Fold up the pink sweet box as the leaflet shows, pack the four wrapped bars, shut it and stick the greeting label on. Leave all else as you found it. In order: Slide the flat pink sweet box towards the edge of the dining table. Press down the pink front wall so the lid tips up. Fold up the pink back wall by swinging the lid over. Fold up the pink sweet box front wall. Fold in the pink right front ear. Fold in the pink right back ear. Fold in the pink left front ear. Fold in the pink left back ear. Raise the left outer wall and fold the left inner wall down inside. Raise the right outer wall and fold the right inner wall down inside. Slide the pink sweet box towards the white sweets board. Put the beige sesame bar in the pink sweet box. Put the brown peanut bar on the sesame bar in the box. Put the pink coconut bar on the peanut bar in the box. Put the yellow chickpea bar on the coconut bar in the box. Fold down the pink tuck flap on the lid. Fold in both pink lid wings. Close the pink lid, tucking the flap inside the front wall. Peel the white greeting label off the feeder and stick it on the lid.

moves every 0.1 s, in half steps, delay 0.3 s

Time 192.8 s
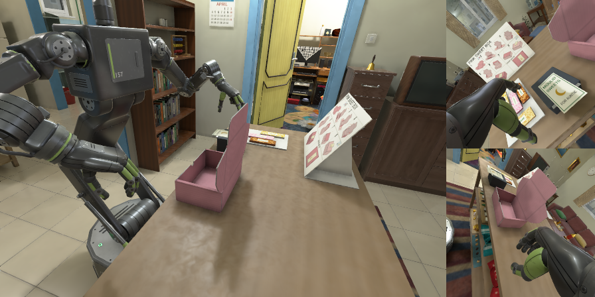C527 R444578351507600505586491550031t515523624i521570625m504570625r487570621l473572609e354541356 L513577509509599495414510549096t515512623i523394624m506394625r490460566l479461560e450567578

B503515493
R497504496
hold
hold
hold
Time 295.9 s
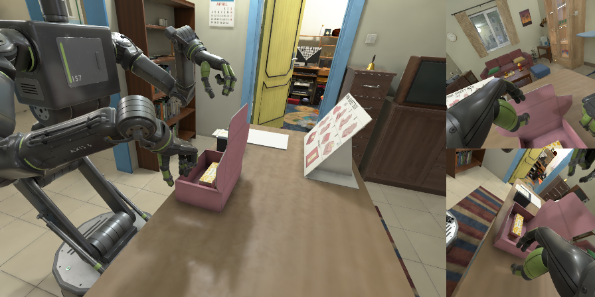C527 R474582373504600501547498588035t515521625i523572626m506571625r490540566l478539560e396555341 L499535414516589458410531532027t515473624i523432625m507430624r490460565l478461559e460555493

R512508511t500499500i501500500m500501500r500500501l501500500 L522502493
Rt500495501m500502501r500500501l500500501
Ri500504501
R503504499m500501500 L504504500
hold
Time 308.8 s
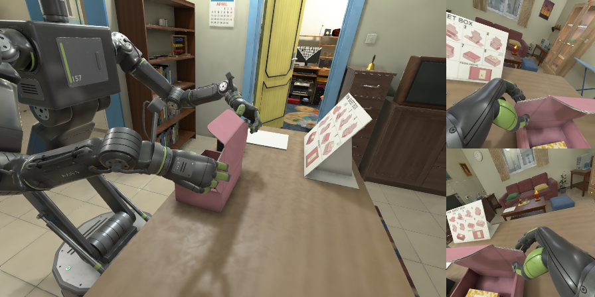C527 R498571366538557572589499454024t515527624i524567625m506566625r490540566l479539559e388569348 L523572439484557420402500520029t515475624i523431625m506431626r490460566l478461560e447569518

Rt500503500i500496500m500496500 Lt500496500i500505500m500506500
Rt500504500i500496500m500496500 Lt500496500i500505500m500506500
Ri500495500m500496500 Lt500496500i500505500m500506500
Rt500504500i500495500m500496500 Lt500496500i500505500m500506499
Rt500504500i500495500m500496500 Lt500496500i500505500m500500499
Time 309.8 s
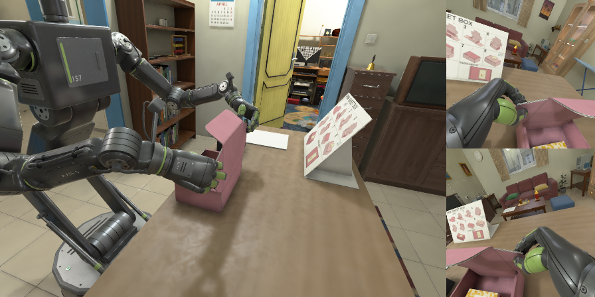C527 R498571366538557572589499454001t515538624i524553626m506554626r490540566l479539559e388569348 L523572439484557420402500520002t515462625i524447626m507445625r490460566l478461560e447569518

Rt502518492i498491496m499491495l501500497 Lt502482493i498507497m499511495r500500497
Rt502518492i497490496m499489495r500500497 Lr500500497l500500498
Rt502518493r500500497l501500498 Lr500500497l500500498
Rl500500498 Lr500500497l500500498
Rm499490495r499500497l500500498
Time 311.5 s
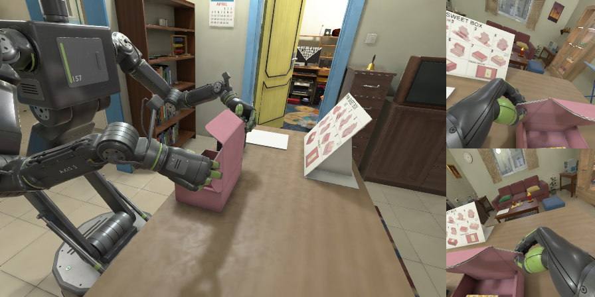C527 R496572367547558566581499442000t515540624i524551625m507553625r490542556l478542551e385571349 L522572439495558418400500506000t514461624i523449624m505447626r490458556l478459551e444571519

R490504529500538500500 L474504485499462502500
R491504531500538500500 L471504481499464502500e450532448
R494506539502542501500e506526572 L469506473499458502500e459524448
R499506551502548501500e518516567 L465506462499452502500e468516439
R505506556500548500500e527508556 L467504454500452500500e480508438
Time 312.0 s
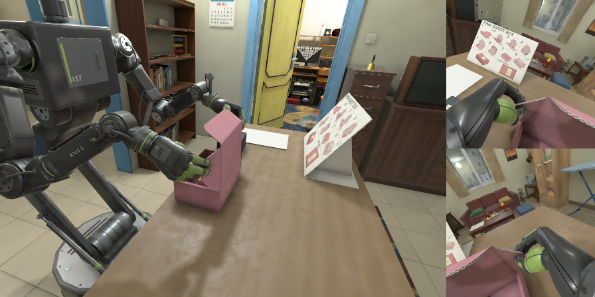C527 R491572371568558545556499417000t515540624i524552625m507554625r490542556l478542551e380583365 L516572439524558422404500471000t514460624i523448625m509447626r490457556l478458551e430583510

R514506552500538500500e534498544 L475504452500462500500e494500445
R517506538500524500500i497489496m499493497r500501500e527496527 L487504460499476502500e501498462
R513506522 L492504471499492502500
R509506513502500501500
hold
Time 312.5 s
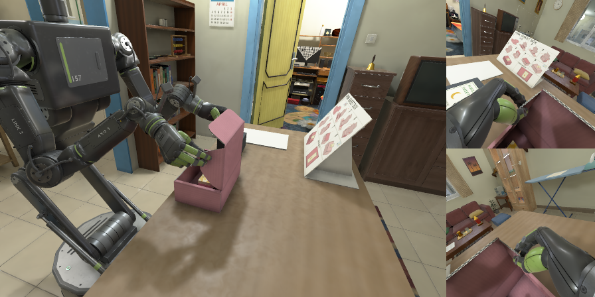C527 R491571381581557513516499401000t517539624i525554626m506552624r490542556l478542551e386586380 L509572432555557439426501433000t517461624i523446625m509447625r490457556l478458551e425586496

hold
Lt498482493i498510496m496513493
R495514513499494497500t498520492m500494497e475506487 L486514488497506496500e486508522
R474530520495492488500e441518479 L462530496495504488500e460520545
R460544522494490481500e412526480 L446546504493506483500i499509497e435528561
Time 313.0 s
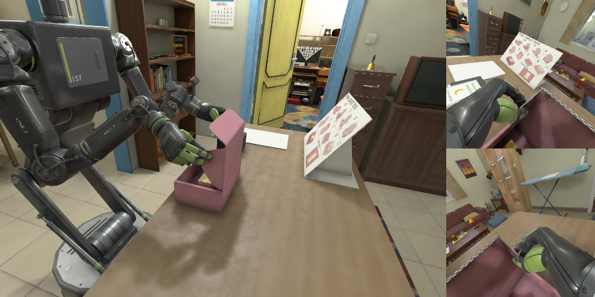C527 R491571382582557510512499401000t518539624i525555626m506552625r490543556l478542551e389585382 L509572432557558442428501430000t517461624i523445626m509447625r490457556l478458551e426585493

R459554519492488480500e401522483 L449556508492510480500e428524571
R468560515491488482500e407514484 L459562506494512481500e433516569
R478566513493490483500e420510489 L470566503495512484500t498484493i497512495e441510560
R487566512492490485500 L478568500495510484500e449508548
R493564510492490485500 L486566497497510485500
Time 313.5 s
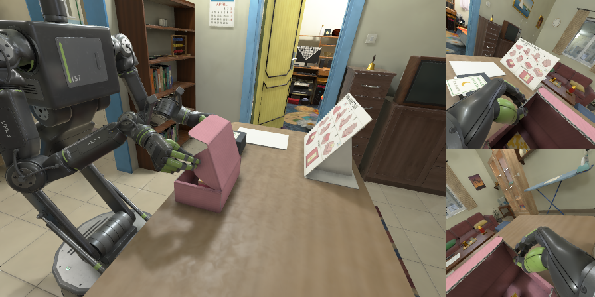C527 R482578384589545510515491402000t517539624i525555626m506552625r490543556l478542551e374589378 L499579435564545438428509431001t517461624i525444626m507447626r490457556l478458551e416589503

R498552508494492490500 L493552496496508489500t499482493i497510496
L498532495
L501516494501506503500
hold
R507512504
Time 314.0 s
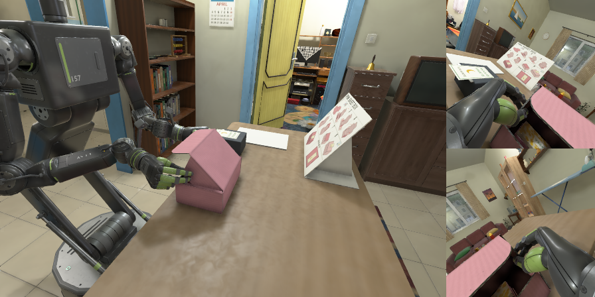C527 R477589385594532512518483403001t517539624i526556627m507552625r490543556l478542551e361591376 L495590436567533434427517434002t516463624i525444626m507447625r490457556l478458551e406591512

R506510505501496503500t499510497i498493498m500497499 L502510496501504503500t498484495i499508498m498510495
R504508504501498503500t500499500i500499500m500499500 L501510498501502503500t497487496i499506498m498509495
R504506504499498502500t500498500i500502500m500502500 L503510499501502503500t497489497i499506498m499508496
R504506504499498502500t500496500i500505500m500504500 L503508499t497490497i498505498m500507497
Rt499491500i499511499m500512500r500499502l500499501 Lt497491497m500506497
Rt499486500i500512498m500516500r500500504l501498505 Li499505499
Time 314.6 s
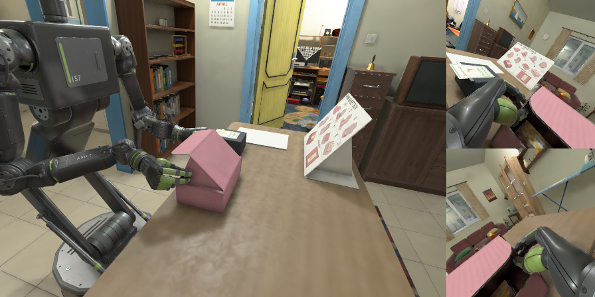C527 R477590386594531512518483403002t517538625i526557627m507553625r490543556l478542551e360591377 L495590436568532434427517434002t516463624i525444626m506448625r490457556l478458551e405591512

Rt499490500i498511498r500499504l500499503 Lt497492498i499506499m499505498
Ri499504500r500499503l501498505 Li499506498
Rr500497504l500500503 Li499504498m499504498
Rr500498504
Rt499500500l500500502 Ll501501501
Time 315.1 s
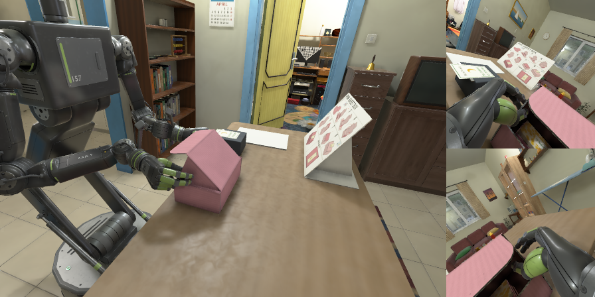C527 R477590386594532513519483403030t516525625i525570625m507568625r490542560l478541554e360591377 L495591436567533434427517434002t516464624i524444626m506448625r490457556l478458551e405591513

Ri499499500r500500502 Li499505499
Rr500500502 Lr500500501
R496500500t500490500i500510500m500510500 Lt497493498
R480494503500502500500l501499501
R455490509
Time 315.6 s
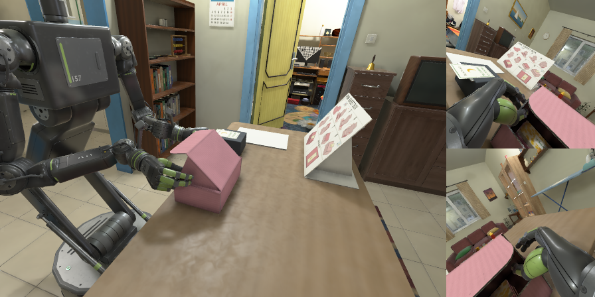C527 R477590386594532513519483403032t515523625i524570626m507570625r490540565l478540558e360591377 L495591436567533434427517434003t516464625i525444626m506448625r490457556l478459552e405591513

R427488517e424494495
R431484508496492512500
R465474485490476533500
R495466466486462549500e511454380 Lm500503499
R505462464485458553500e538436362
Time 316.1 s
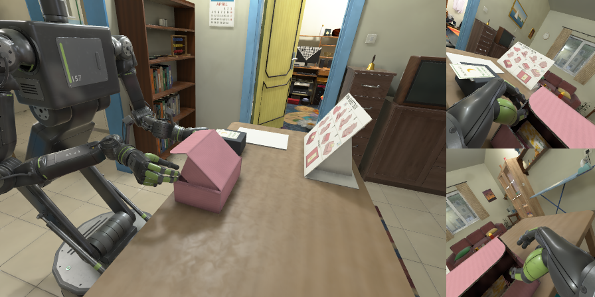C527 R465588389594533512519483403052t515514625i524580626m507580625r490540566l479539559e352590377 L494591436567533434427517434003t516464625i525444626m506448625r490457557l479459552e405591513

R505464469484458554500e551424373
R504466471483456556500e558414390
R503468468484456559500e561418414
R509460478483456556500e576430442
R529442513477458542500e608444476
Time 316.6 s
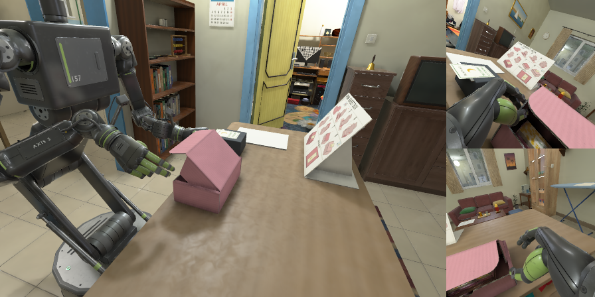C527 R462580382567567530552486416052t515513625i524580626m507580625r490540566l479539559e358577349 L494591436567533434427517434003t516464625i525444626m506448625r490457557l479459552e405591513

R549428545472458528500
R558422558469458522500
R556432562469464520500
R548470574476476517500
R540508585481486511500
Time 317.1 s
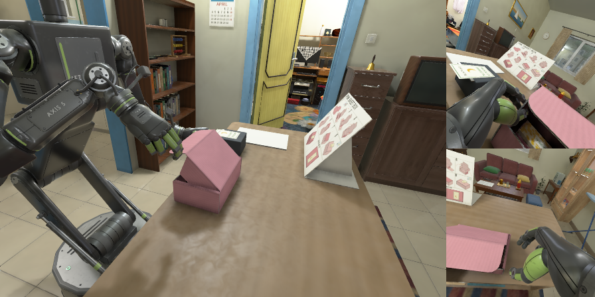C527 R465567381521593529583499444052t515513625i524580626m507580625r490540566l479539559e384560338 L494591436567533434427517434003t516464625i525444626m506448625r490457557l479459552e405591513

R538524589485492508500
R539526591485494508500
R539526591484492510500e564476568
R534522580485492508500e554462552
R520512544e529472526 Li498506497m500502499
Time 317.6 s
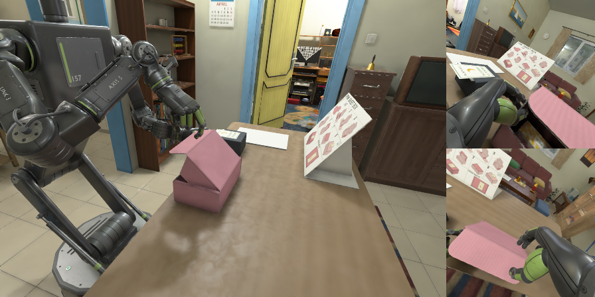C527 R477562403502600509593502463052t515513625i524580626m507580625r490540566l479539559e412551352 L494591436567533434427517434003t516464625i525444626m506448625r490457557l479459552e405591513

hold
hold
hold
R505518498e496498491
R507532499501502498500e495494484
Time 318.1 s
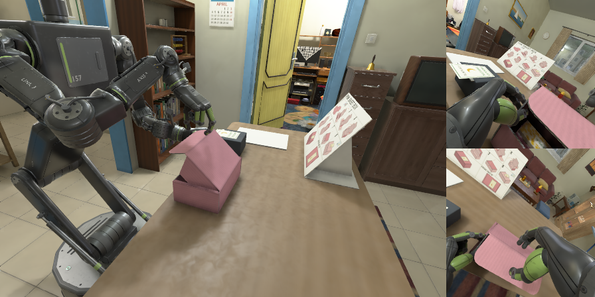C527 R482565416497600500594503467052t515513625i524580626m507580625r490540566l479539559e423545364 L495591436567533434427516434002t516464625i524444625m506448625r490457557l479459552e405591513

R506538496e493500487
R506536496499502497500 L501506498500500500500
R505524498
R503512499500500500500
hold
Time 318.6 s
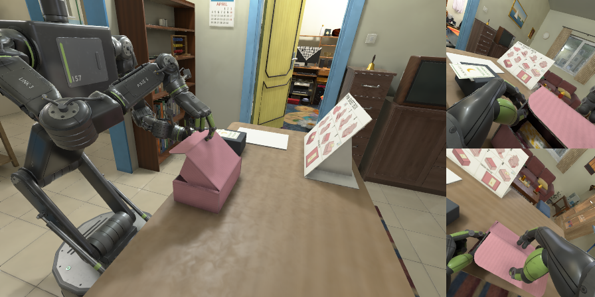C527 R483571416498600501594502466052t515513625i524580626m507580625r490540566l479539559e422545362 L495591436567533434427517434002t515464625i524444625m506448625r490457557l479459552e405591513

hold
L502506496t498494498i499505499m500501500
Rm499500500 L500506496t499498500i500502500
R503502499 Lt500501500i500499500m500499500
Lt500504500i500497500m500497500
Lt500505500i500495500m500495500
Lt500513499i500487499m500482500r500501502l500500502
Rm501500500 Lt500510500i500485499m500485500r500503504l500501503
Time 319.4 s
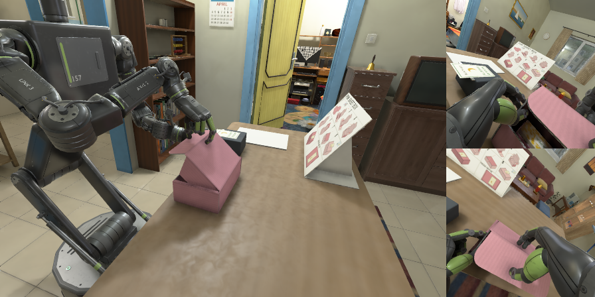C527 R483573416499600501594501466052t515513625i524581626m506580625r490540566l479539559e421546362 L494591436567533434427516434005t515465625i524442626m506447625r490457557l479459552e404591512

Li500492500r500501503
Li500499500r500500502l501502504
Lr500500502
Ll501501503
Lt500499500r500500502l500500502
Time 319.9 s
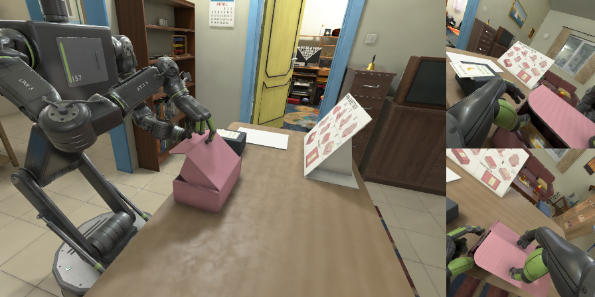C527 R483573416499600501594501466052t515513625i524581626m507580625r490540566l479539559e421546362 L494591436567533433427516434032t515477625i524428626m506430625r490459561l478460555e404591513

Lr500500502
Lr500500502l500500502
Lr500500502
L502504496
Lr500501501
L501502498
hold
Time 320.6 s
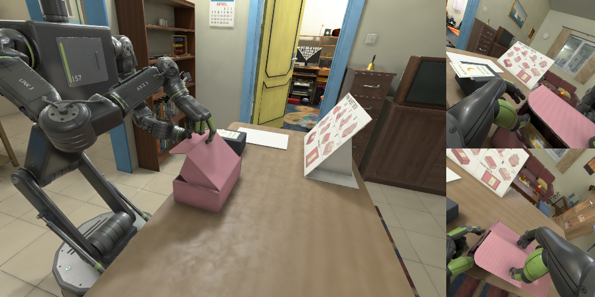C527 R483573416499600501594501466052t515513625i524581626m507580625r490540566l479539559e421546362 L494591436567533433427517434031t515476625i524430625m506430625r490459565l479461560e404591513

Rm499500500
L495502502t500497499i499501500m500501500
L480498508t500490498i499504499m500504499r500499499l500500498
L459494519t500496500i500501500m500501500r500499500l500500499
L432490533t500492498i500504499m500504499r500500499l500499498e442496549
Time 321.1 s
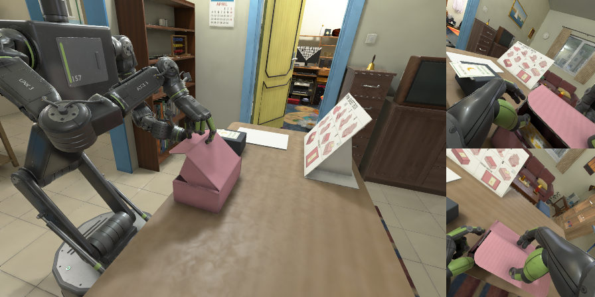C527 R483573416499600501594501466052t515513625i524581626m507581625r490540566l479539559e421546362 L494591435567533433427517434031t515476625i524430625m506430625r490460566l479461560e404591512

L444486544512508508500t500501500i500499500m500501500r500500501l500500501e466486572
Rm501500500 L491480545529524519500t500493498i500504499m500505499r500500499l500500499e530470591
L530478542543538526500t500502501i500499501m500500501r500500501l500500501e590450602
L541480539548542529500t500495499i500503500m500503499r500500499l501500499e618428600
Rm500499500 L537480537549544532500t500506502i500500501m500498501r500500501l501500501
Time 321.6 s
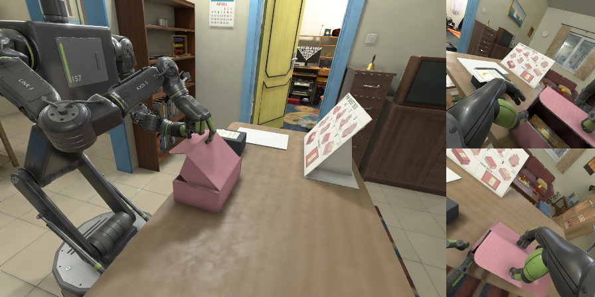C527 R482572416499600501594501466053t515513625i524581626m506581625r490540566l479539559e421546362 L481588444563540433423517438020t515468623i523433625m506434625r490460565l478461559e397590522

L536480536551544532500
L537480537553546533500l500500501
L560484515553554524500
L599488474547570508500
L623492443540578496500
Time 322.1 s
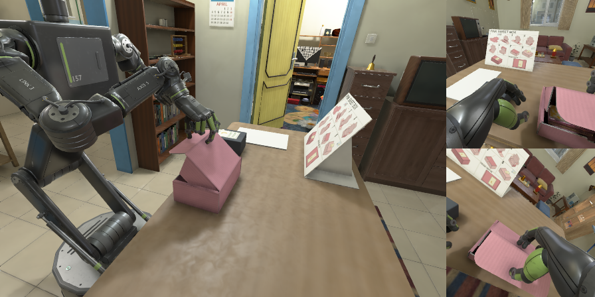C527 R483573416499600501594501466053t515513625i524581626m507581625r490540566l479539559e421546362 L490584455521580444403511480021t515471624i524434625m506434625r490460566l479461559e426571544

L625492435537576489500
L609498430531572487500
L582516409519570480500
L557536388507568477500
L542546382501564476500
